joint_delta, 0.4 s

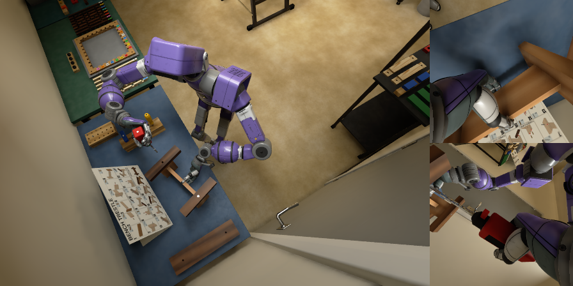R joints 80 55 -46 120 -46 33 44, 465 -16 1232, 70 71 0, -71 70 2, 7, tips 16 32 123, 22 57 124, 4 50 122, -12 54 120. L joints 55 53 -73 123 -4 -56 -108, 494 135 888, 97 -26 0, 0 0 100, 63, tips 15 -6 125, 21 -85 125, 3 -85 125, -13 -85 122. Torso joints 460. Base. Camera 587 465 2111, -29 -23 -93, -49 87 -6

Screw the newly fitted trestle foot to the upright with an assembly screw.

R536456459472463485524493t500513497i498490498m500500500r500498499 L500502500499501505501485t505450486i500528495m501516497r500507499 B500500500
